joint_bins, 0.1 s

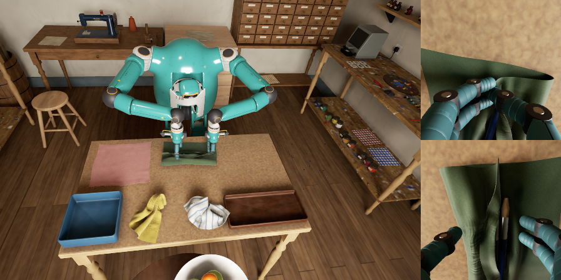R joints 81 41 -77 103 81 -82 -96, 412 -69 54, 0 0 -100, -99 11 0, 72, tips 0 -45 146, 12 44 147, -12 44 147. L joints 76 48 -77 109 -102 80 77, 399 110 35, 0 -2 -100, 100 1 0, 0, tips 0 3 144, 12 -2 146, -12 -3 146. Torso joints 487. Base. Camera 1316 -81 1000, -71 14 -69, 13 99 7

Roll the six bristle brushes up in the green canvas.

128 127 128 128 128 128 129 165 128 125 128 128 130 128 128 130 128 128 128 128 128 128 128 128 0 128 128 128 128 128 128 128 128 128 128 128 128 128
